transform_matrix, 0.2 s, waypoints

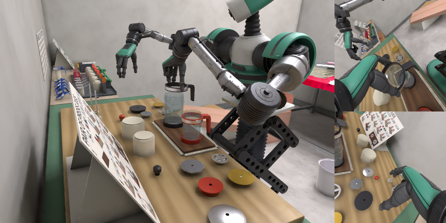R 512 -278 223, -1 0 -100, 77 64 -1, 96, tips 15 -9 124, 24 103 125, 6 103 125, -10 41 66, -21 39 60. L 380 -32 215, 0 0 -100, 1 100 0, 88, tips 14 5 125, 24 -99 126, 6 -98 125, -10 -43 56, -22 -42 51. Base. Camera 799 831 466, -38 -85 -36, -92 40 1
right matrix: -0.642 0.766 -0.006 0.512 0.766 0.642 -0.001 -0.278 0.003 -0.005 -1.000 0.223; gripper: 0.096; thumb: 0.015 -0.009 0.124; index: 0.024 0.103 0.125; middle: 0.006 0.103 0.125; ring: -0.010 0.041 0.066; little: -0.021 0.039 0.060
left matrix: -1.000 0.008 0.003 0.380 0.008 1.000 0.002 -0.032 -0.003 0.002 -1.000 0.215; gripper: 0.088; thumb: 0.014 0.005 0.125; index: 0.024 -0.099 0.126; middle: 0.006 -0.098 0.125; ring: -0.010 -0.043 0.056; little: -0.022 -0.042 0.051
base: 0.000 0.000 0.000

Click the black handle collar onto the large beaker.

right matrix: -0.642 0.766 -0.005 0.513 0.766 0.642 -0.001 -0.278 0.003 -0.005 -1.000 0.223; thumb: 0.015 -0.010 0.124; little: -0.021 0.039 0.059
left matrix: -1.000 0.007 0.003 0.382 0.007 1.000 -0.001 -0.048 -0.003 -0.001 -1.000 0.208; gripper: 0.073; thumb: 0.016 -0.041 0.124; index: 0.022 -0.079 0.129; middle: 0.006 -0.073 0.122; little: -0.021 -0.041 0.051
